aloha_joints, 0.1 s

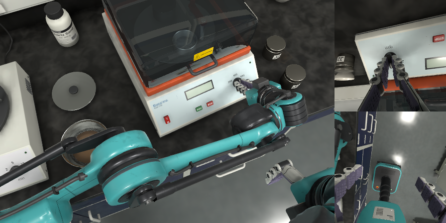R joints -22 34 98 0 90 22, 610 61 1184, 0 0 -100, 0 -100 0, 116. L joints 6 80 119 -45 84 -90, 770 439 916, 3 70 -71, -100 -4 -7, 9. Torso joints 252. Camera 415 91 1708, 12 40 -91, 94 -35 -3
[0.109, 1.397, 2.078, -0.779, 1.465, -1.569, 0.08, -0.392, 0.598, 1.717, -0.002, 1.569, 0.393, 1.00, 0.252]

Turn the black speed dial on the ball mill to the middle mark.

[0.106, 1.394, 2.089, -0.789, 1.462, -1.580, 0.00, -0.392, 0.598, 1.717, -0.002, 1.569, 0.392, 1.00, 0.252]
